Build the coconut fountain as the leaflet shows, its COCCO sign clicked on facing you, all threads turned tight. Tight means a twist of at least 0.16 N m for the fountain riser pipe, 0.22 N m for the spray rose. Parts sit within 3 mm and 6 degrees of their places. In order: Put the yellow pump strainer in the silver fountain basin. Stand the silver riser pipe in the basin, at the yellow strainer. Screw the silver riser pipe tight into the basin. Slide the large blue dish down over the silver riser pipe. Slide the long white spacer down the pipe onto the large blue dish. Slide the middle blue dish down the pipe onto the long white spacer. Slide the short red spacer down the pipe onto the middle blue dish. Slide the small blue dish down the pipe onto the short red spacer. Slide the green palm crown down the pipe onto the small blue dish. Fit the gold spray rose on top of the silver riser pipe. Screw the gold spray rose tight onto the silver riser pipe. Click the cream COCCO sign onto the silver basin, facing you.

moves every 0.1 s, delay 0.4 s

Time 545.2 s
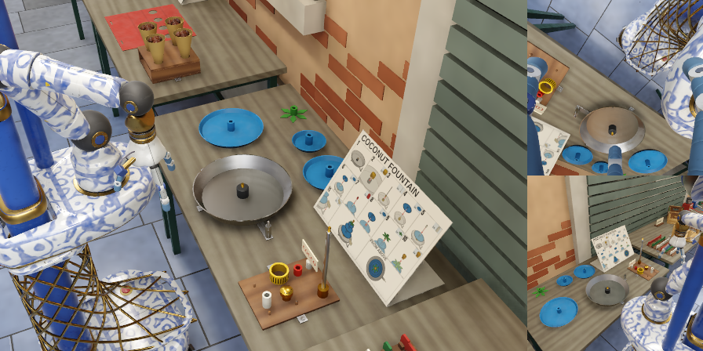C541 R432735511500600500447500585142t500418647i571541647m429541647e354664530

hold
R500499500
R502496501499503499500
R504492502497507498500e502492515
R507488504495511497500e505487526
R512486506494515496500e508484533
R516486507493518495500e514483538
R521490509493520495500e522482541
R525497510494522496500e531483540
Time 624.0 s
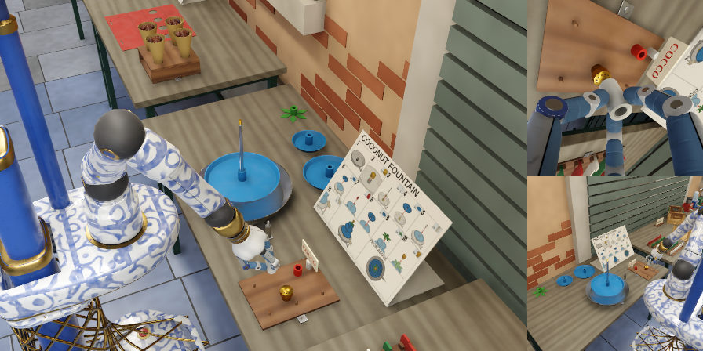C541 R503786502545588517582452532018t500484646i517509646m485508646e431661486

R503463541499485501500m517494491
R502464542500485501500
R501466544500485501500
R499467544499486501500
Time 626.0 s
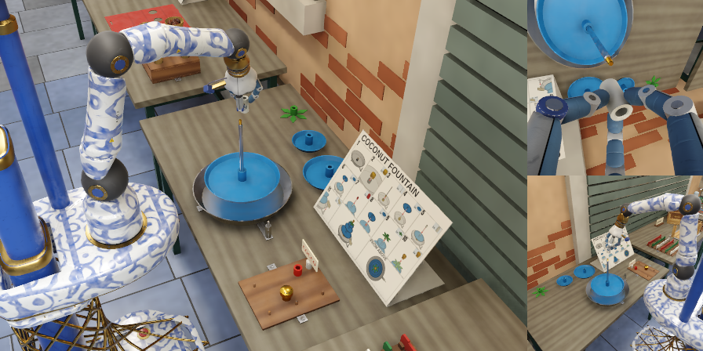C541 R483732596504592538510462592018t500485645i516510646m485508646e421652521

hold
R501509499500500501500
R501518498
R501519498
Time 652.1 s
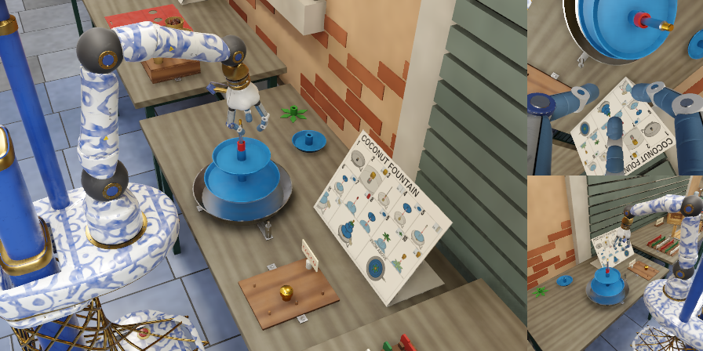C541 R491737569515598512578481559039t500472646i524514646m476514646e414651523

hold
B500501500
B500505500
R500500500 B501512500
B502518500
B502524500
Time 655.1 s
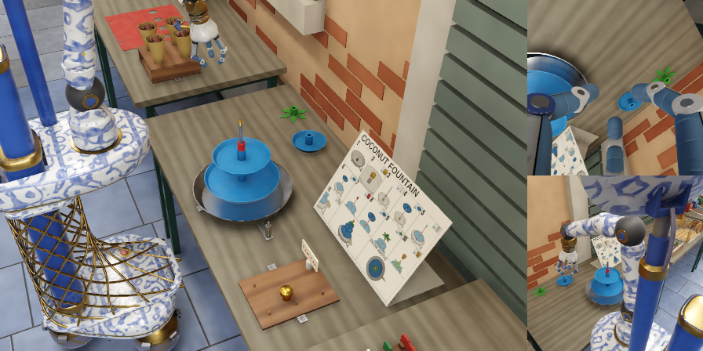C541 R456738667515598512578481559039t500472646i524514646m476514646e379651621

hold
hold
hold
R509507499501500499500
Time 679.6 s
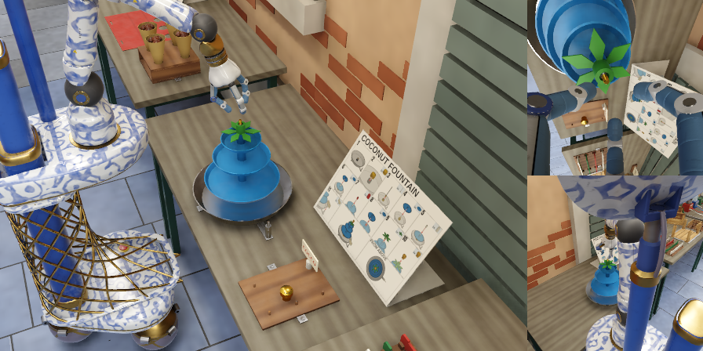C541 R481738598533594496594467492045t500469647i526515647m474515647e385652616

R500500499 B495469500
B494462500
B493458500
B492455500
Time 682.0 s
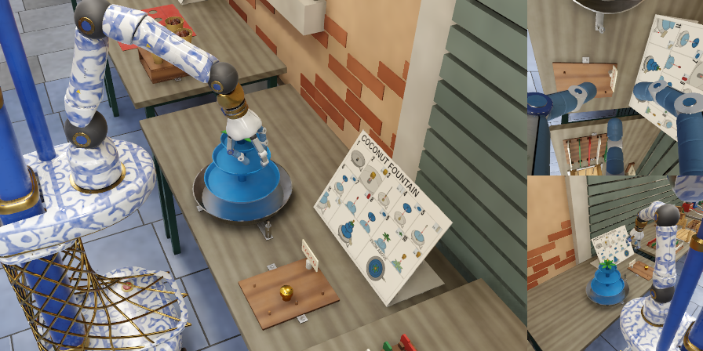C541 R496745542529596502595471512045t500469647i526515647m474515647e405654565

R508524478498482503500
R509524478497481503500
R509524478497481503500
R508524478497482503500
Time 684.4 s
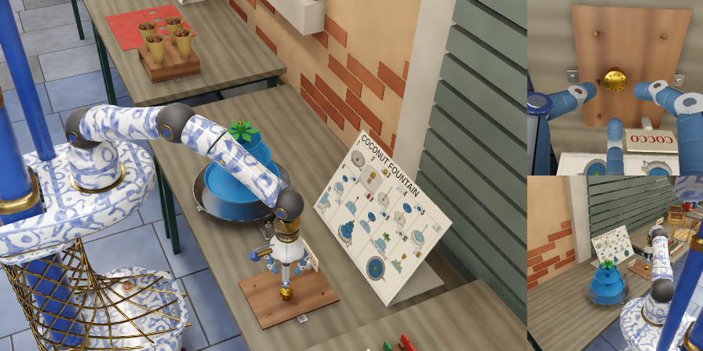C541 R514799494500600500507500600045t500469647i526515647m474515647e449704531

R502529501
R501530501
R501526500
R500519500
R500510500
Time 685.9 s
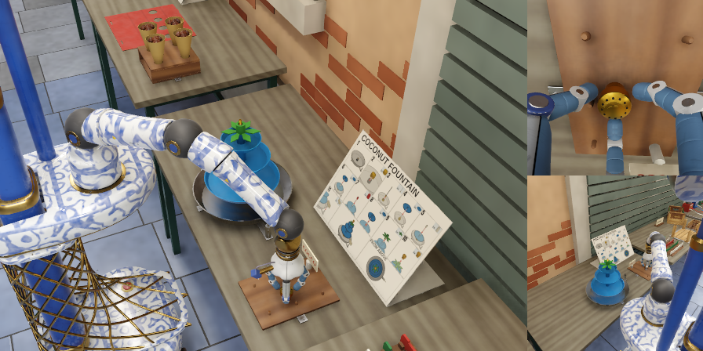C541 R515816495500600500507500600039t500473647i524514647m476514647e452714529

Rt500507497i491495496m508495496
Rt500513494i484490491m516490491
Rt500518492i478487487m522487488
R500498500m521488489
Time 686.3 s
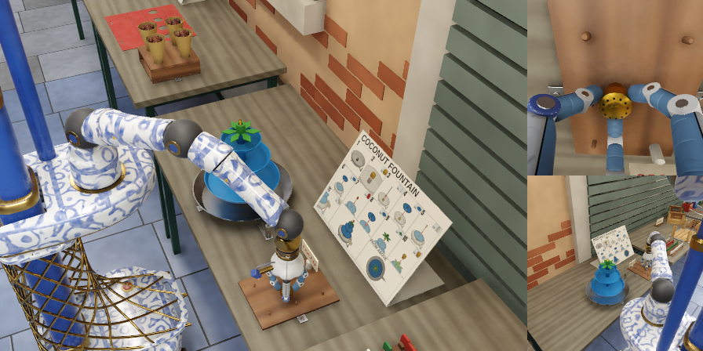C541 R515816495500600500507500600032t500477647i521512647m479512647e452714529

R500488500i479488489
R500476501500499500500
R498465504500497500500
R497458508500494500500
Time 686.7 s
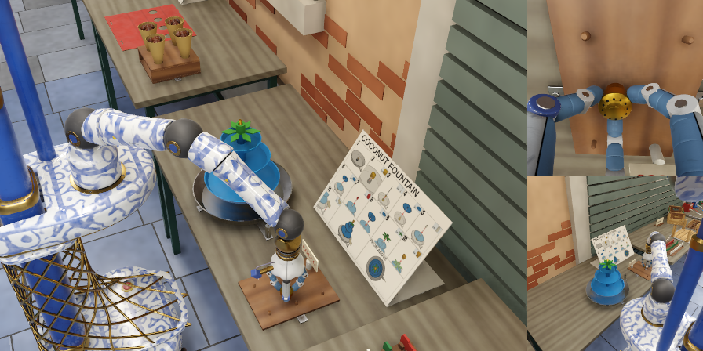C541 R515816495500600500507500600029t500478646i520511646m480511646e452714529

R495453516500488500500
R492453524500484501500
R490455529500482501500
R490457532500482501500
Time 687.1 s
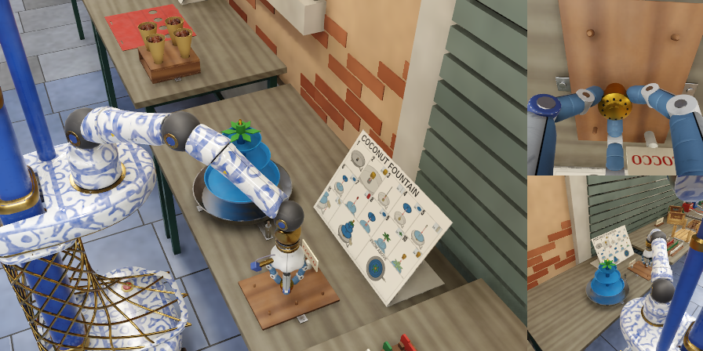C541 R514802496501600500502500600029t500478646i519511646m480511646e449704531

R490460534501482501500
R490463536501481501500
R489465537500481501500
R489467538500481501500
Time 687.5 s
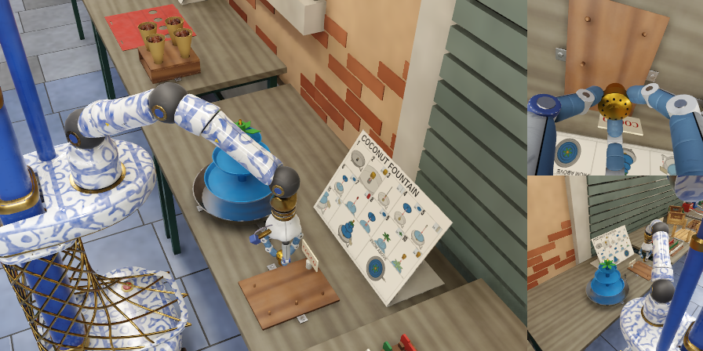C541 R511785506501600499480501598029t500478646i519511646m480511646e442686538

R489469540501481501500
R488471542501482501500
R488472544500482500500
R487473546500481500500
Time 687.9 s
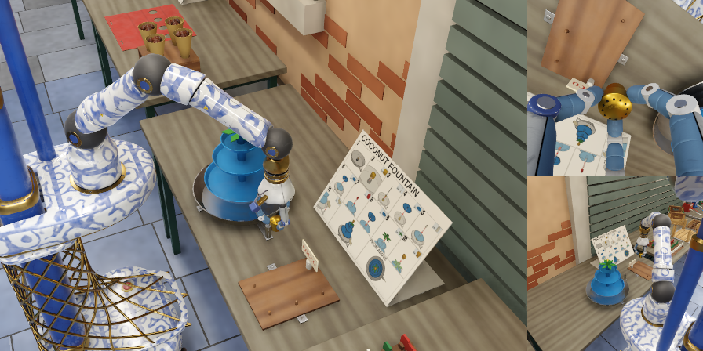C541 R506767524500600499450501587029t500478646i519511646m480511646e433673546

R487474546501481501500
R487476546501482501500
R486478545501482501500
R486479545500481501500
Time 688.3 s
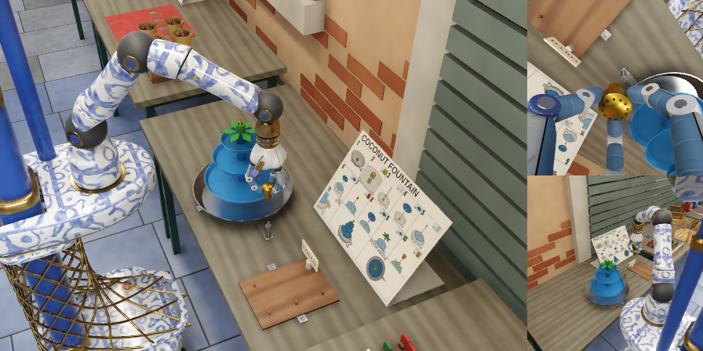C541 R501756541501600499431501572029t500478646i519511646m480511646e424664553

R485480545500481501500
R485481546501482500500
R484482547501483500500
R483484547500483501500
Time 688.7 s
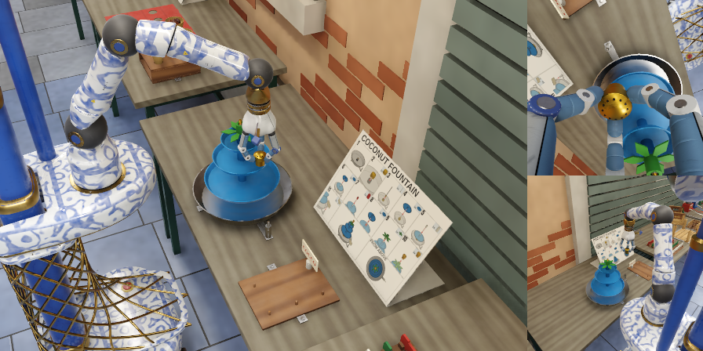C541 R494745563500600499412500547029t500478646i519511646m480511646e416659560

R483486546500483501500
R484489542501485500500
R488492531501489500500
R492495519500493501500
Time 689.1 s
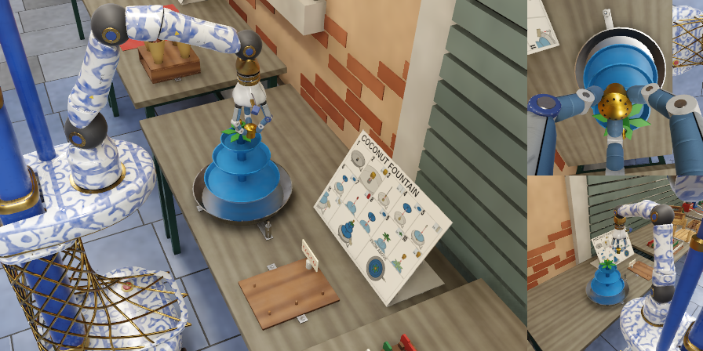C541 R487737583500600499402500521029t500478646i519511646m480511646e410656566

R496498509
R499500503501499500500
hold
hold
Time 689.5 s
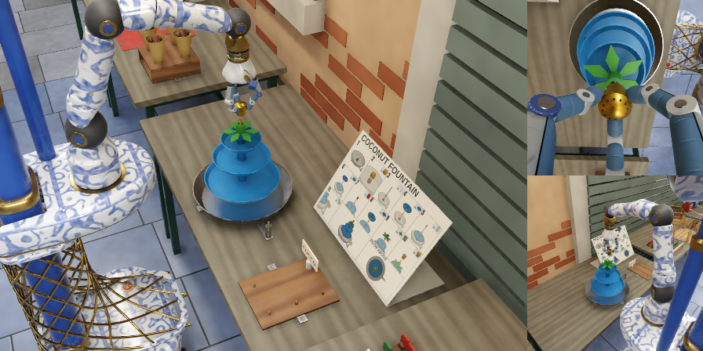C541 R482734597500600499400500504029t500478646i519511646m480511646e407655569

R501507499i480487489
R501514498
R501516498
R501513499
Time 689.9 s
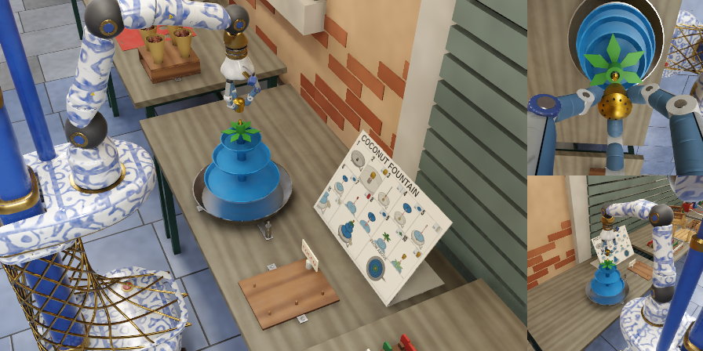C541 R482734598500600500400500503029t500478646i519511646m480511646e407655569

R500508499
hold
hold
hold
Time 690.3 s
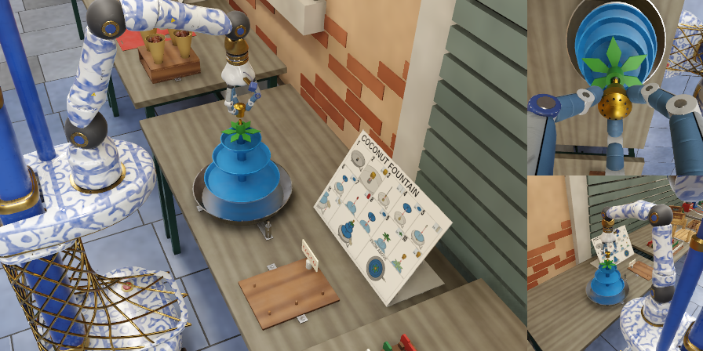C541 R482740597500600500400500503029t500478646i520511646m480511646e409656569

hold
R500502500
R500504500
R500505500
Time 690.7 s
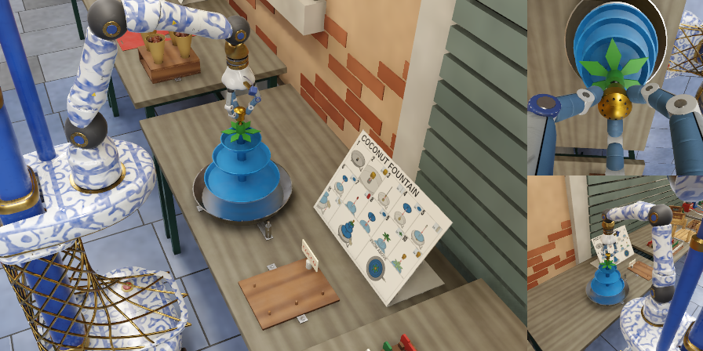C541 R482741597500600500400500503029t500478646i520511646m480511646e409656569

R500505500
R500505500
R500505500
R500505500
R500505500
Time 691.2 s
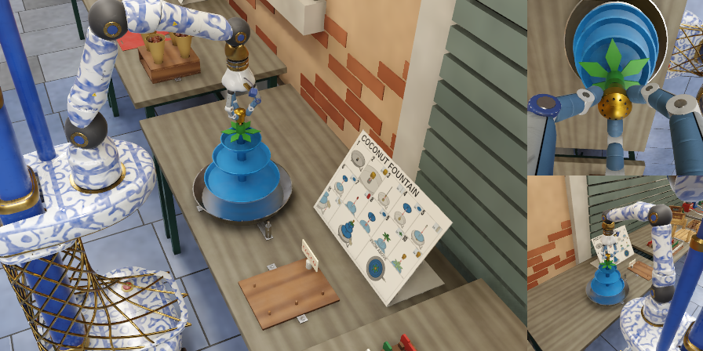C541 R482743597500600500400500503029t500478646i520511646m480511646e409656569

R500499500
R500499500
hold
hold
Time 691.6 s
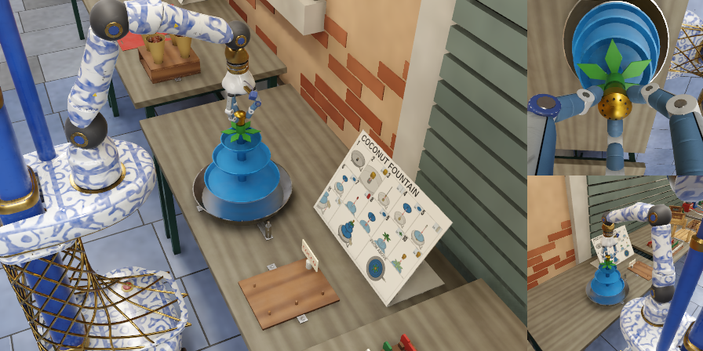C541 R482745597500600500400500503029t500478646i520511646m480511646e410656569

hold
hold
R500500500500515500500
R500500500500532500500
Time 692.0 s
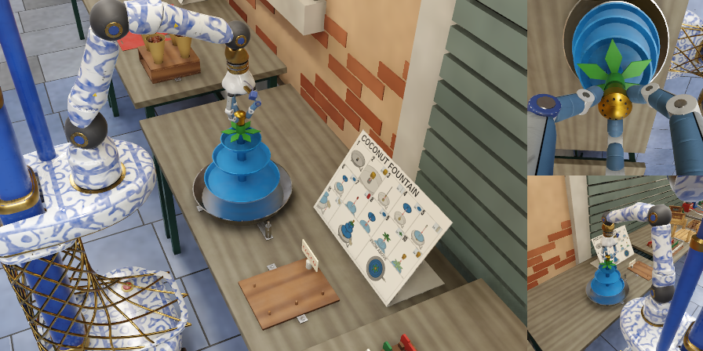C541 R482744597500600500400500503029t500478646i520511646m480511646e410656569

R500500500500546500500
R500500500500554500500i479489489m519487489
R500500500500556500500
R500500500500557500500
R500500500501558499500
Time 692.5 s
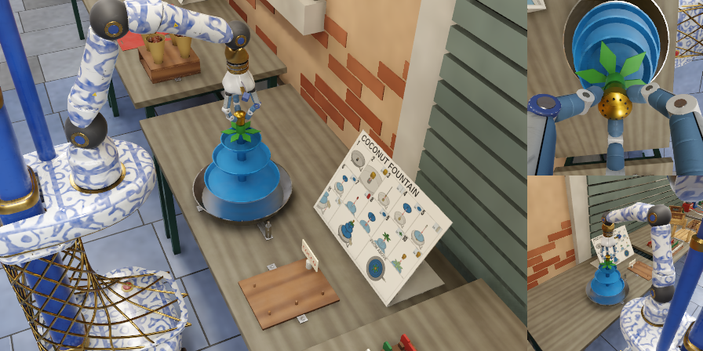C541 R482745597500600500415500553029t500478646i520510646m481512646e410656570

R500500500501558499500
R500500500500557500500
R500500500500557500500
R500500500501558500500
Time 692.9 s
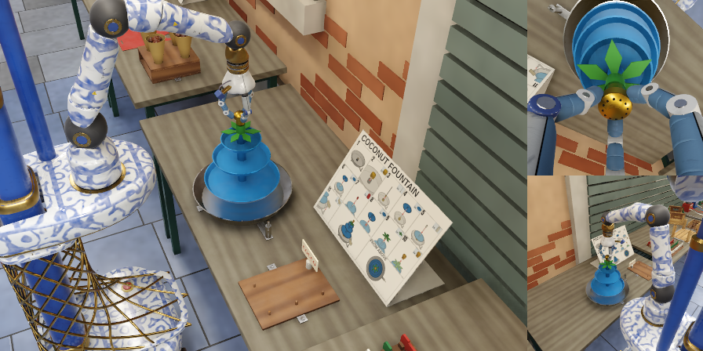C541 R482745597501600500485500599029t500478646i520511646m480511646e409656572

R500500500501558500500
R501500500500557500500
R501500500500557499500
R500500500500558499500
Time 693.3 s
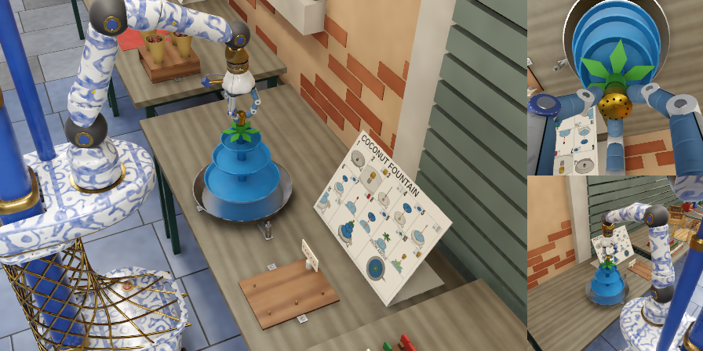C541 R482745597500600500565500576029t500478646i520511646m480511646e408656574

R500500500501558499500
R501500500501557499500
R500500499500557500500
R500500499500558500500
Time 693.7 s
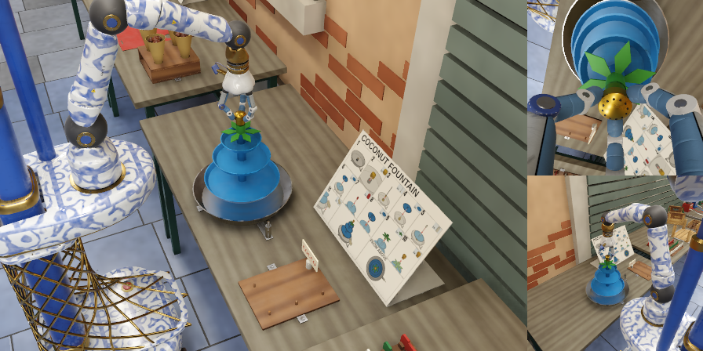C541 R482745598500600499600500499029t500478646i520511646m480511646e408656576

R501500500500558499500
R500500500500557499500
R500500500501557499500
R500500499501558500500
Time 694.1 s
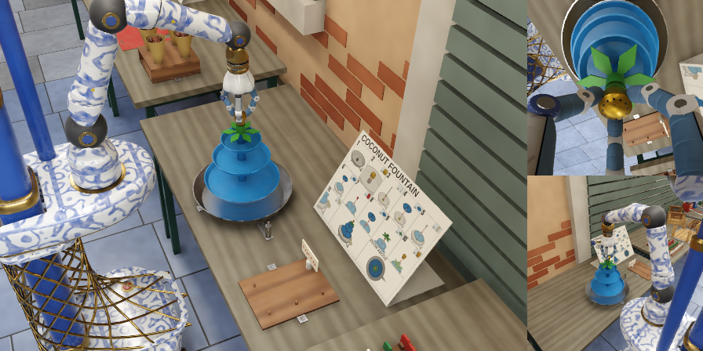C541 R482745597499600500572500431029t500478646i520511646m480511646e408656577

R500500499500558500500
R500500500500557500500
R500500500500557499500
R500500500500558500500
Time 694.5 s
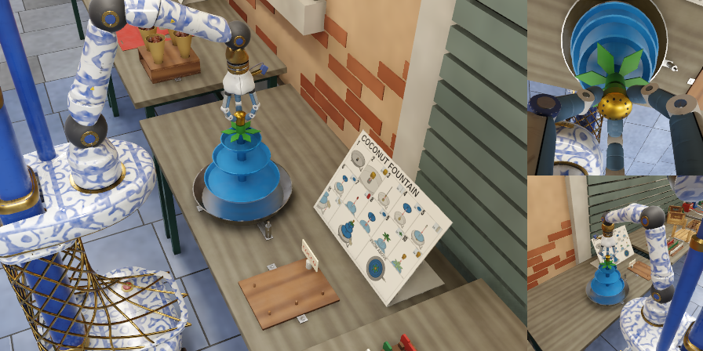C541 R482745597500600501495501400029t500478646i520511646m480511646e407656579

R500500500500555500500
R500501500500540500500e497501513
R499501500500526500500e495504527
R500501500499519500500e494508537
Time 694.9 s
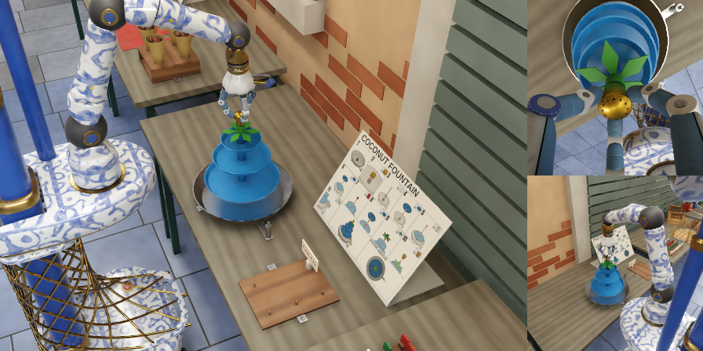C541 R482745597500600500415500448029t500478646i520511646m480511646e407656581

R500501500499517500500e494511540
R500500500500511500500e496509530
R500500500500504500500
hold
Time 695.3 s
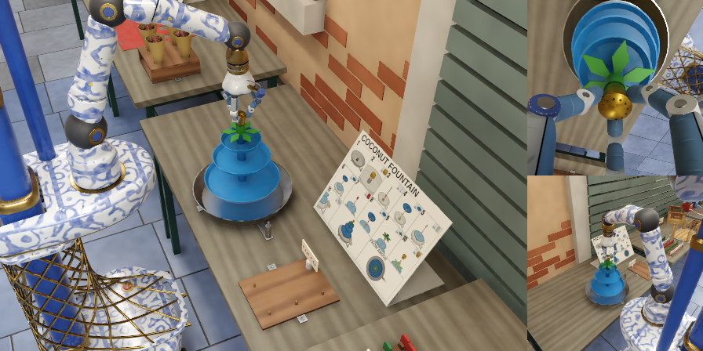C541 R482745597500600500401500486029t500478646i520511646m480511646e405658591

hold
Rt500511495i486493493m513491493
R500499500t500503499i496498499m503498499e499502505
Rt500499500i501500500m499500500
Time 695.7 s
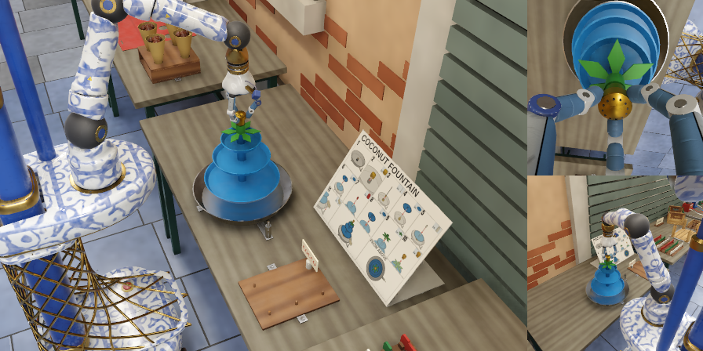C541 R482745597500600500400500492029t500478646i520511646m480511646e404660598

R500499500t500499500i501501500m499501500
Rt500498500i501501500m499501500
R500500500500498500500t500498500i501501500m498501500
R500500500500485500500t500498500i502501500
R500500500500469500500
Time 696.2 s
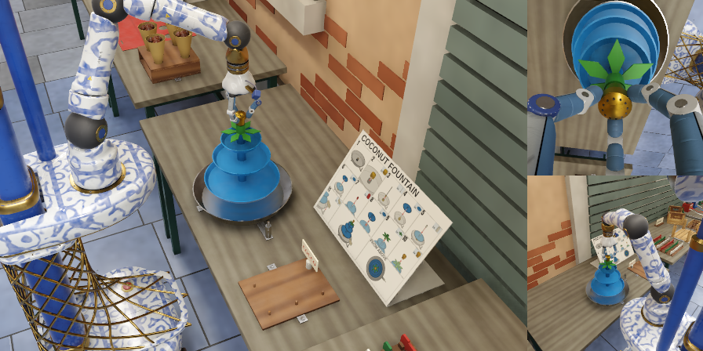C541 R482745597500600500400500492033t500476646i522512647m479512646e404660599

R500499499500456500500
R500499499500447500500t500499500i501501500m499501500
R500500500500443500500
R500500500500443500500t500499500i501501500m499501500
